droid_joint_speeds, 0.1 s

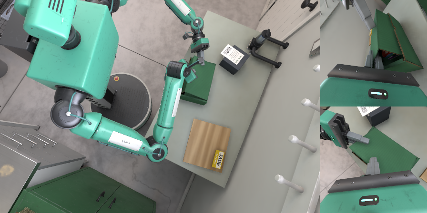R joints 60 12 -68 112 -138 88 40, 529 113 148, 41 39 -82, 69 -72 1, 0. L joints 32 59 -48 106 -47 34 -147, 571 184 112, 33 -92 -23, -38 10 -92, 7. Torso joints 673. Base. Camera 433 -272 1046, -4 18 -98, 98 21 0

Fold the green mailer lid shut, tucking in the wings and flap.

[0.00, 0.00, 0.00, 0.00, 0.00, 0.00, 0.00, 1.00, -0.04, 0.02, 0.03, 0.00, 0.03, 0.02, -0.04, 0.74, 0.000, 0.000, 0.000, 0.00]
